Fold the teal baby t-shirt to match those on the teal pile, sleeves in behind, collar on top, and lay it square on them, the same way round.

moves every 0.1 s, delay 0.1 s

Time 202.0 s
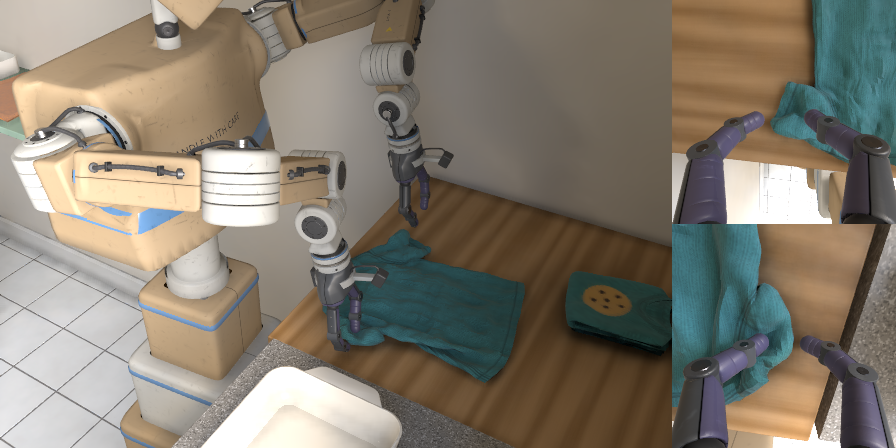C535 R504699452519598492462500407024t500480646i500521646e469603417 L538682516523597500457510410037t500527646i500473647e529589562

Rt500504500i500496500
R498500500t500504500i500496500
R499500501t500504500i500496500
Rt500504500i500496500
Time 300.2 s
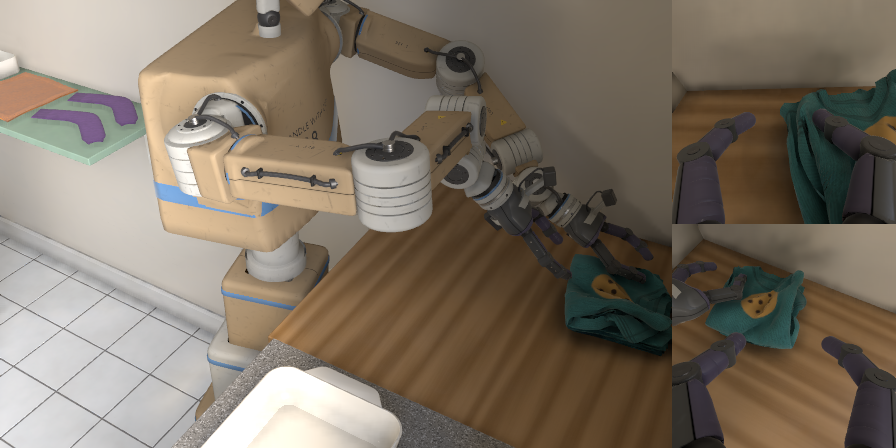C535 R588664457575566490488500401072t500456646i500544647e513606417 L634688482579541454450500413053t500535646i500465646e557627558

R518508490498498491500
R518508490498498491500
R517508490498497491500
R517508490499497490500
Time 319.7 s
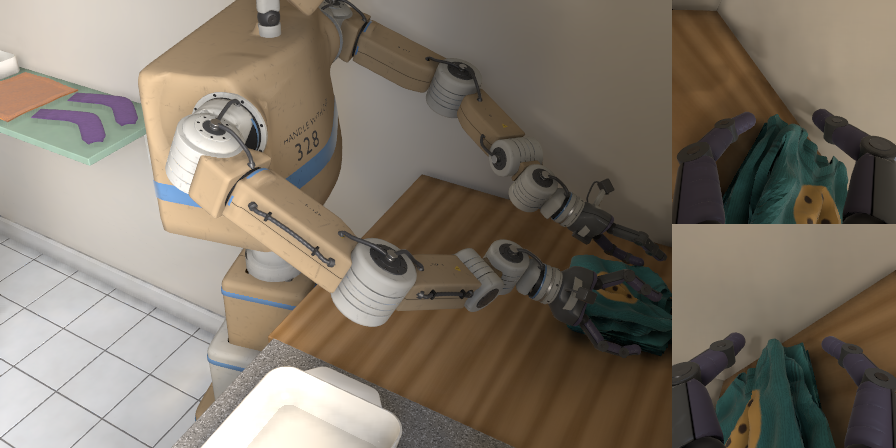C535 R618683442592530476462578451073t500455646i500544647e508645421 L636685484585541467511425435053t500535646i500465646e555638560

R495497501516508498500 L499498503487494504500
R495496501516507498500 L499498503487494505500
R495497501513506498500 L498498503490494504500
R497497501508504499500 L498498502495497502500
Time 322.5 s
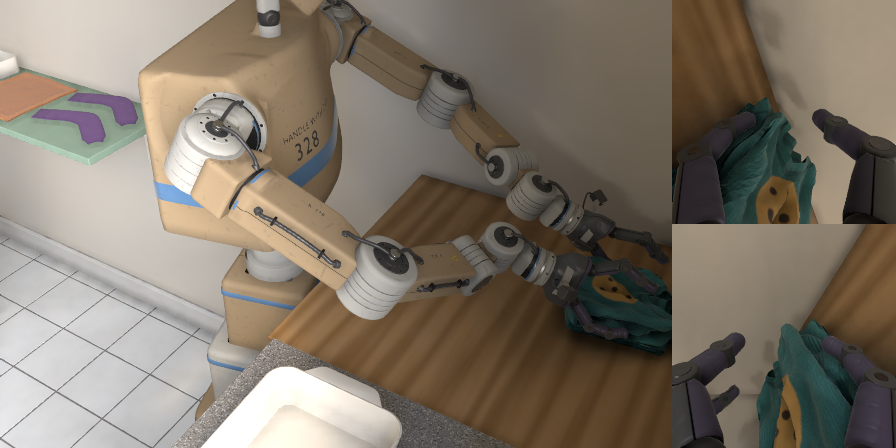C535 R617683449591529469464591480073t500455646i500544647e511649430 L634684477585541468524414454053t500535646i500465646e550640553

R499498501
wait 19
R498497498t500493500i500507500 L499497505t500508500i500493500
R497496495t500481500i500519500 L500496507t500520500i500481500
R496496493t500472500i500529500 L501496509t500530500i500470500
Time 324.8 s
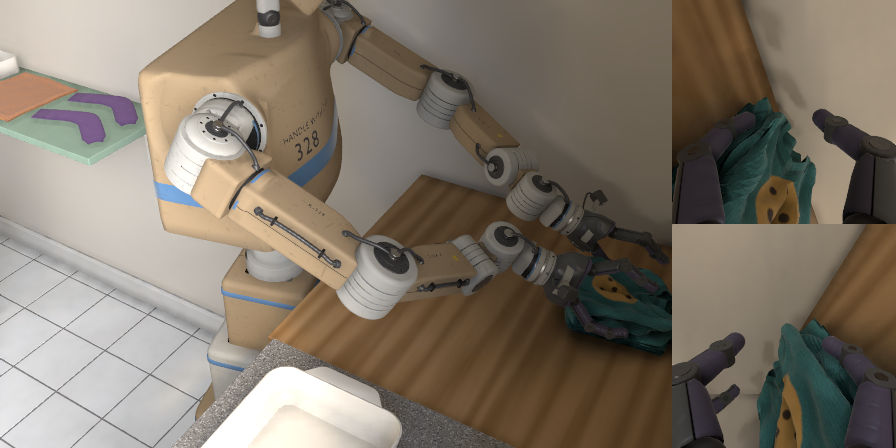C535 R617683448591529469464591480080t500451646i500548647e510649429 L634684478585541468524414454061t500539646i500462646e551639554

R496496493t500477500 L500496509t500529501i500469501
R496496494t500489500 L501496509t500518500i500478499
R496496494t500498500 L501495507i500489499
R497491495 L500491505500499500500t500505499
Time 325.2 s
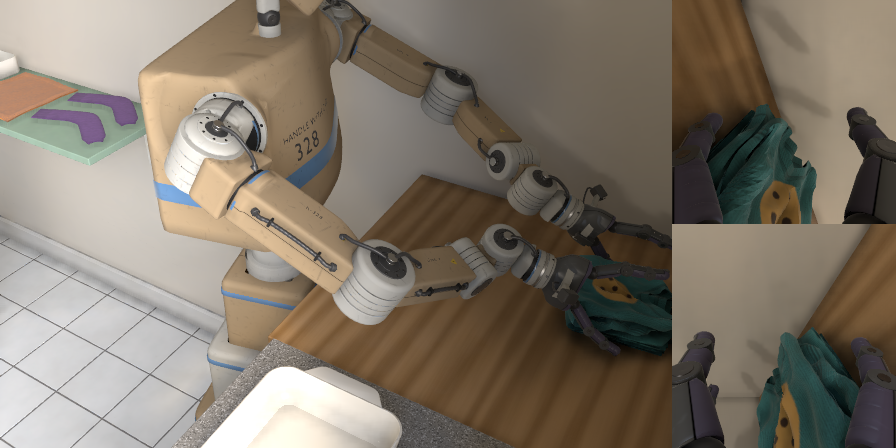C535 R616682445591529469464591480126t500425646i500574647e509648425 L635683481585541468524414454126t500571647i500428647e553639558

R497486496 L500487503500497500500t500503500
R497485496 L499485502500497501500t500502500
R497484496 L498485502500497501500
R497485496 L499486502500497501500
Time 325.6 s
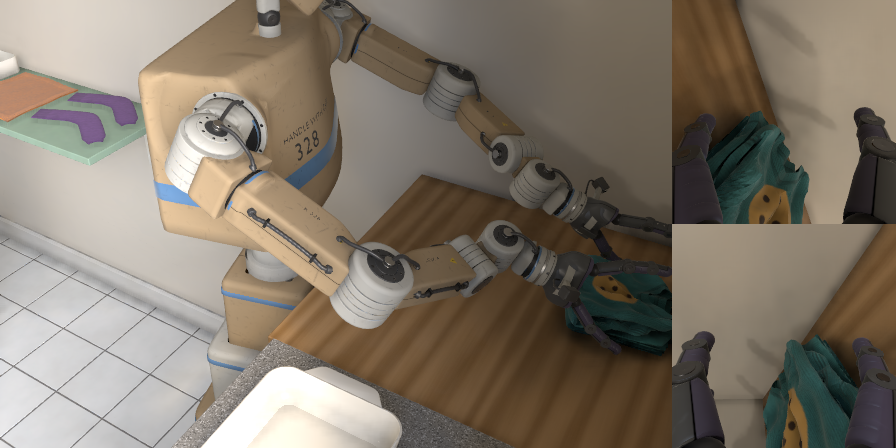C535 R615677443591529469464591480126t500426646i500574647e508646422 L636679482586542471526415455126t500575646i500426647e554637558

R497485496499499501500 L499486501500497501500
R493487499496496504500 L495487501502499501500
R489489501493494507500 L491488501503501501500
R487490504491492508500 L488489501504502502500
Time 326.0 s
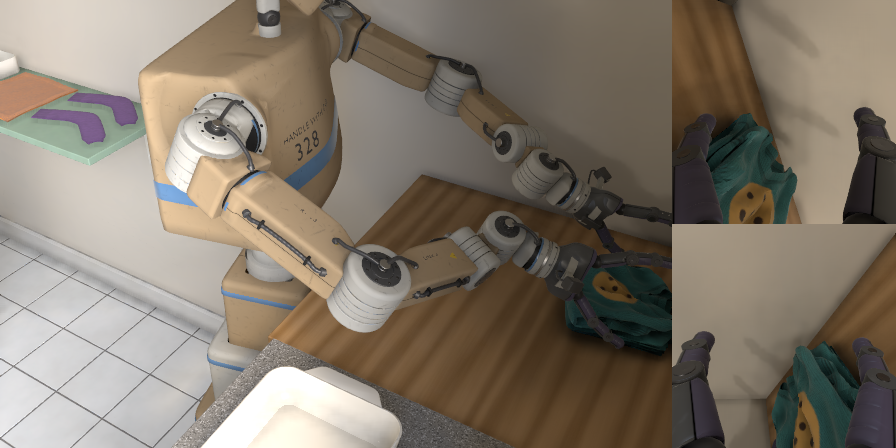C535 R613672442590532471461589475126t500426646i500574647e506644417 L635674482586544474529416454126t500575646i500426647e555634558

R487490504491491508500 L488489500504502502500
R486490503490492508500 L489490500504502502500
R486490503490492509500 L489490500504502502500
R487490505491491509500 L489490500505502502500
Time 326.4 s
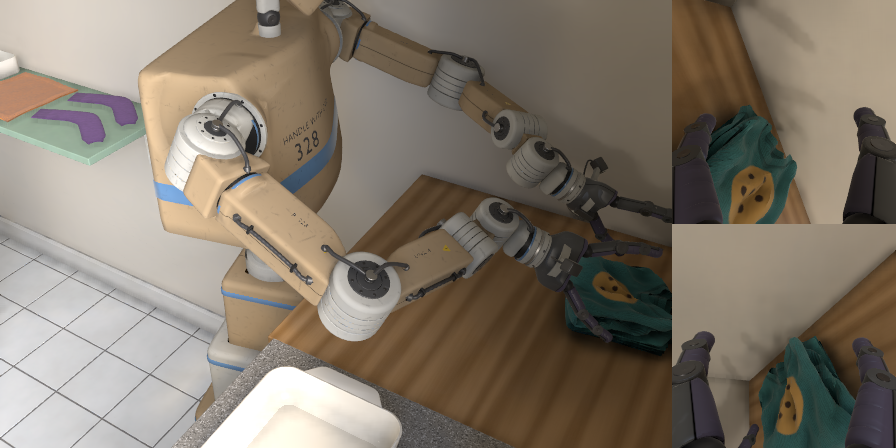C535 R608669443589539477455579458126t500426646i500574647e503644412 L630670481584548474529420448126t500575646i500426647e556633559

R488490504491492508500 L489489500505502502500
R488490503491492508500 L488489500504502502500
R487490504491492509500 L488489500504502502500
R487490504491492509500 L489490500504502502500
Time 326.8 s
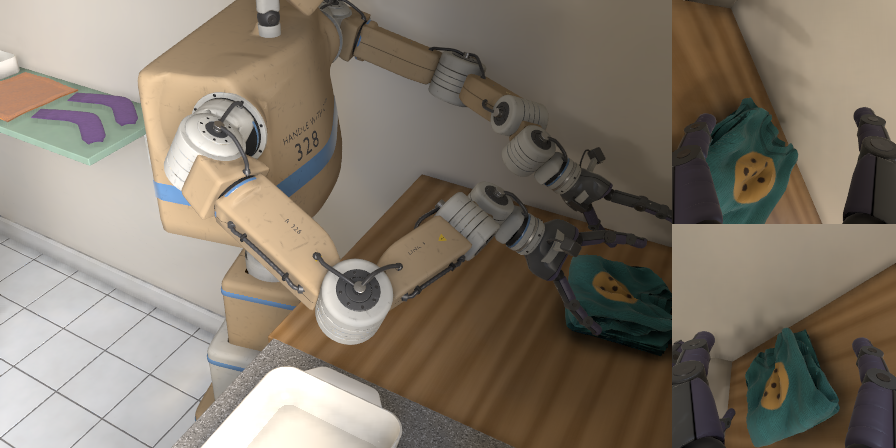C535 R603665444587547482452567443126t500426646i500574647e502645413 L626666481582551475530424442126t500575646i500426647e556631558

R487491505490492509500 L489490499504502501500
R487491504490492509500 L489490500504502501500
R487490505490492509500 L489489500504502502500
R488489506491491509500e517474508 L489489500504502502500
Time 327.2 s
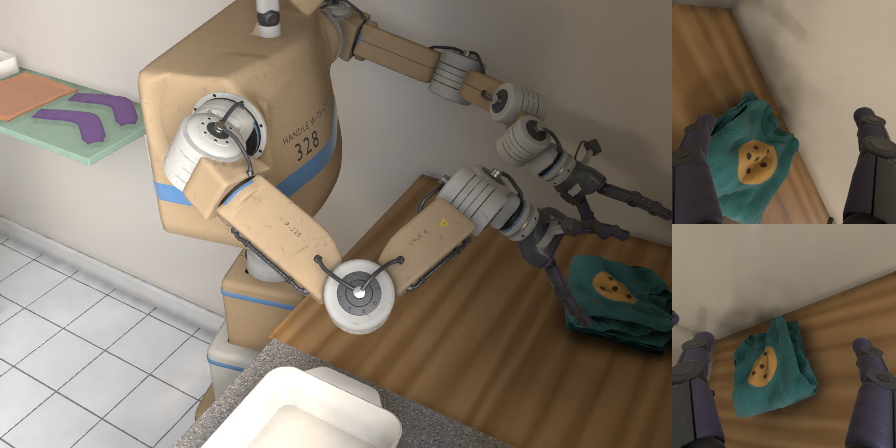C535 R597661446582556486453550427126t500426646i500574647e506645418 L621662480580555475529429436126t500575646i500426647e556630557

R489489507491492508500e515446489 L490490500504501502500
R491493501494496506500e508448485 L492493500503501501500
R494498497e501474491
R497499500500500502500e501493499 Le499503500
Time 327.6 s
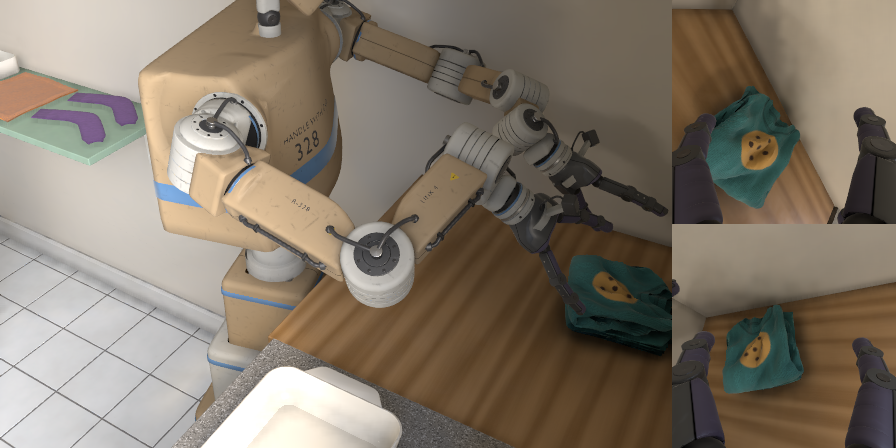C535 R594659446578561487455540420126t500426646i500574647e510629414 L618660480578557476529432432126t500575646i500426647e555629555

hold
hold
hold
hold
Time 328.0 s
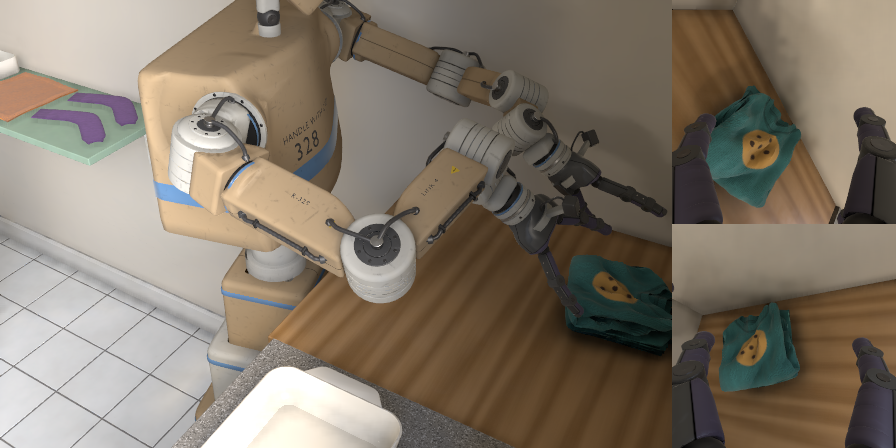C535 R594659446577562487455540420126t500426646i500574647e510629414 L618660480578557477529432432126t500575646i500426647e555630555

hold
R498498502
L498499502
hold
L499499502
hold
R497497500499499500500 L498500501501501499500
R493496496497497500500e495494491 L497503498503504495500
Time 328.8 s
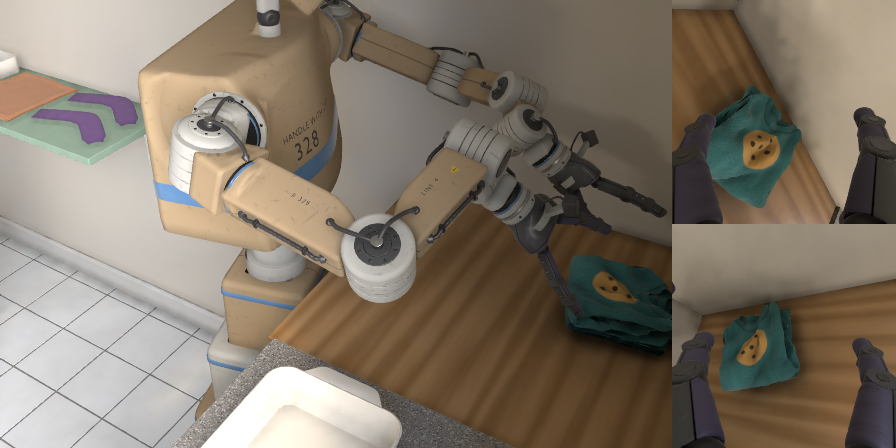C535 R593659446578562487455539420126t500426646i500574647e510628414 L618660480579557476529433432126t500575646i500426647e555630555

R489496492496496500500e491489484 L497505495505506492500
R488496490496496500500e489488482 L496506495506507491500
R488495490496496501500e490488483 L496506495507507491500
R488495490496496501500e489488483 L497506495507507491500
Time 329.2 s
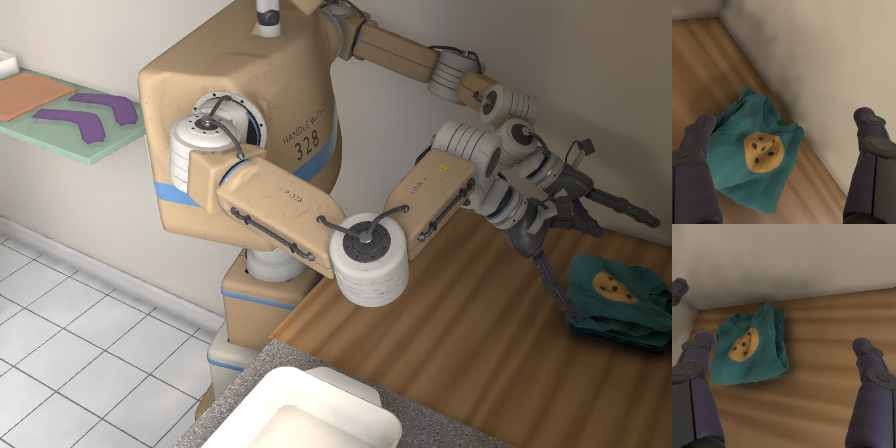C535 R589658442578561488460534415126t500426646i500574647e506623407 L617663477583549474514436424126t500575646i500426647e556630556

R488496490496496501500e488487484 L497506494506507491500
R488495490496495500500e485487484 L496506495506507491500
R488496491496495500500e485488486 L496506495506507491500
R489496491496496501500e487488487 L497506496506507491500
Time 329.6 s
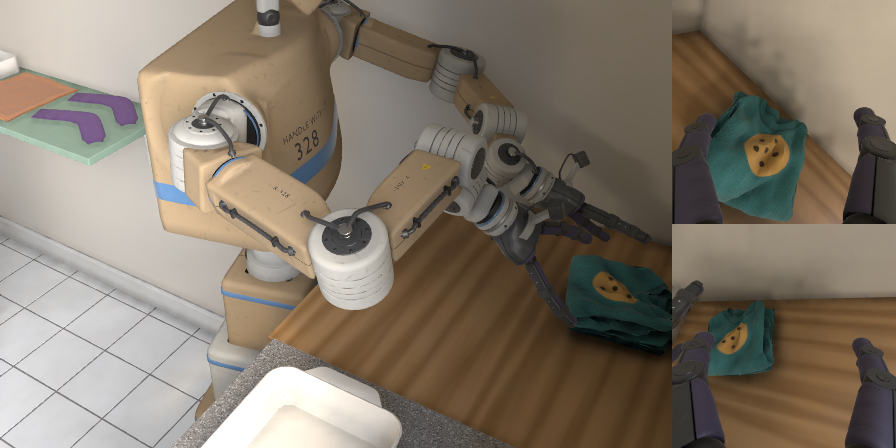C535 R585657437579560490466529410126t500426646i500574647e500618401 L616666474586540469497443418126t500575646i500426647e556628556

R489495490496496501500e486491488 L497507495507507490500e500496496
R489495490496495500500e484495488 L497506495506507490500
R488497490496495500500e484501488 L496507495506507491500
R489493491497496500500 L497504495506507491500
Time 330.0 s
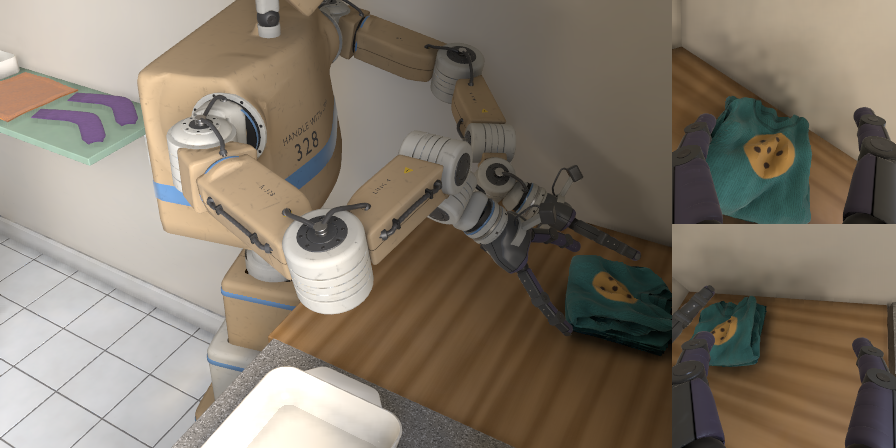C535 R580655432579560491472523407126t500426646i500574647e493615395 L616669471588531464481453414126t500575646i500426647e555626554

R490496492497497501500 L497507496507507491500
R494497497 L497506496507507491500
R498498500499499500500 L497506495506507491500
L497506495506507491500
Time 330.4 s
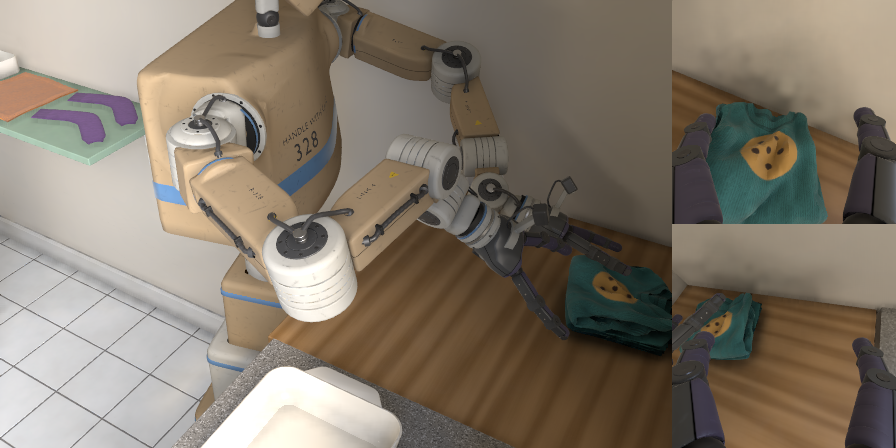C535 R578655430579560492475521405126t500426646i500574647e490615393 L615673468587523457466465413126t500575646i500426647e554625551

R499498502 L497506495506507491500
L497506495507507491500e495507495
L497507496506506492500e495511496
L498508499503504495500e496512498
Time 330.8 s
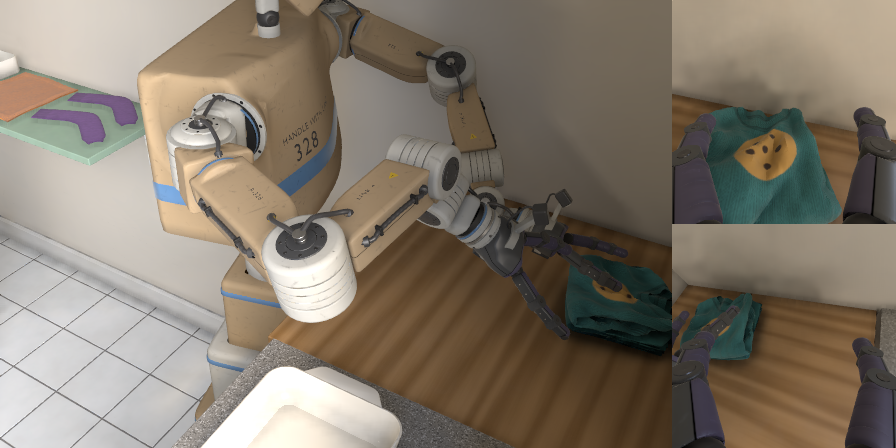C535 R578655430579560492475521405126t500426646i500574647e490615393 L614677465585516450453480414126t500575646i500426647e552627549

L497508501501503497500e497512498
L497509502500502498500e496511499
L497509502500502498500e496513498
L498508502500502498500e496513499
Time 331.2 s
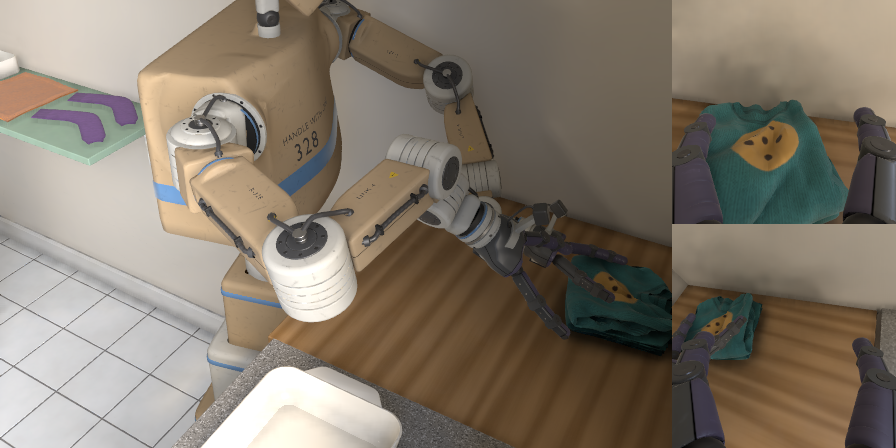C535 R578655430579560492475521405126t500426646i500574647e490615393 L613680465584514448450481415126t500575646i500426647e551632549

L498509502500502498500e495513499
L498508502500501498500e494513498
L497509502500501498500e493513498
L498508502500502498500e494514499
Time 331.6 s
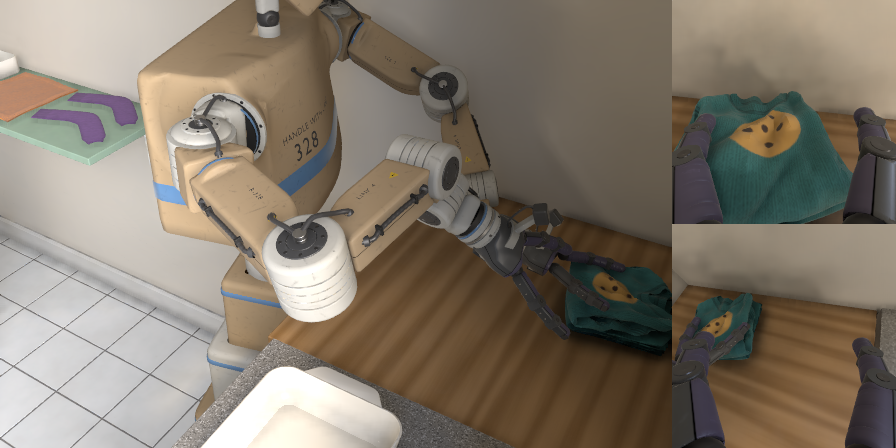C535 R578655430579560492475521405126t500426646i500574647e490615393 L613685465583512446448483416126t500575646i500426647e549636549

L498507501e494513499
L498503501500501499500
hold
hold
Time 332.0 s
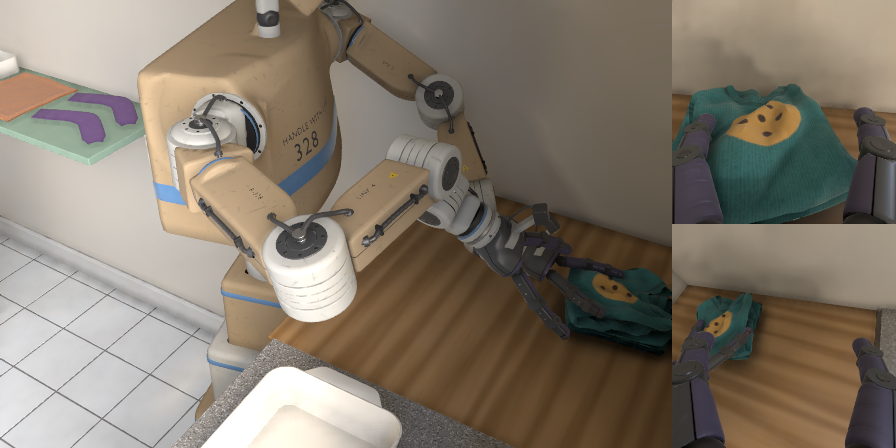C535 R578655430579560492475521405126t500426646i500574647e490615393 L612687464583510445446484417126t500575646i500426647e548639548

L499498502
hold
hold
L500497502
hold
L499498502
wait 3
L499499502
L499500502i500501500
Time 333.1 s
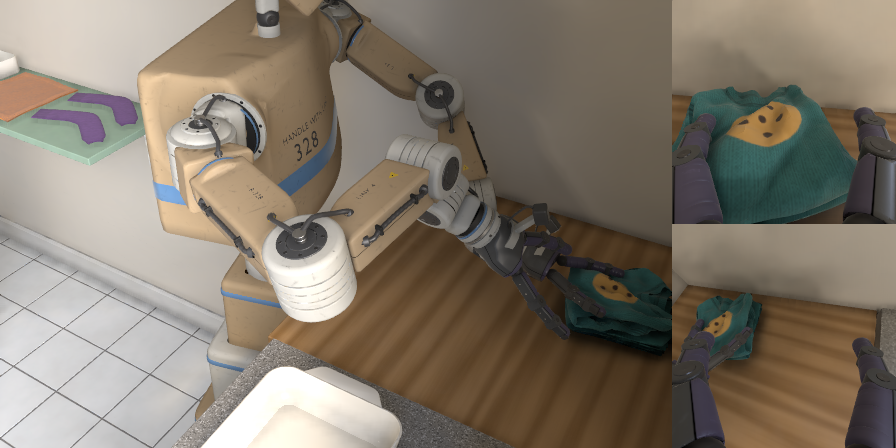C535 R578655430579560492475521405126t500426646i500574647e490615393 L613687465583510445447484417126t500575646i500426647e548639549

L499501502e497509501
L499501502e497510501
Le497506500
hold
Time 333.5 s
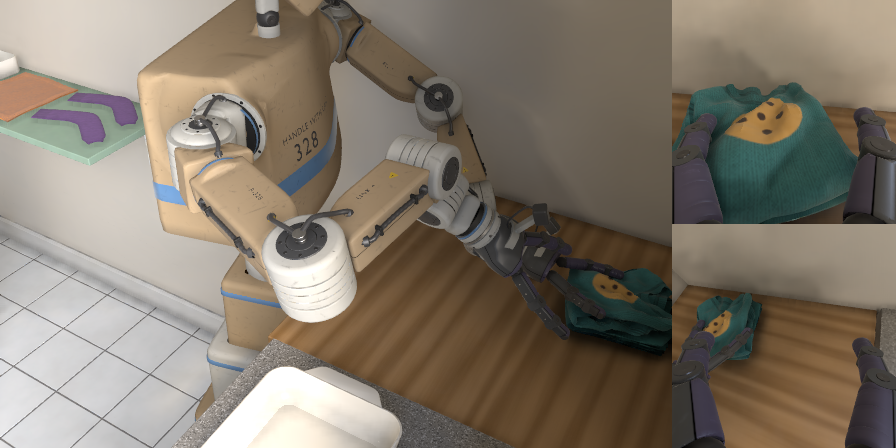C535 R578655430579560492475521405126t500426646i500574647e490615393 L613688465583510445447485417126t500575646i500427647e547641549

Li500499500
hold
hold
L499494501500499501500
L500489501500497502500
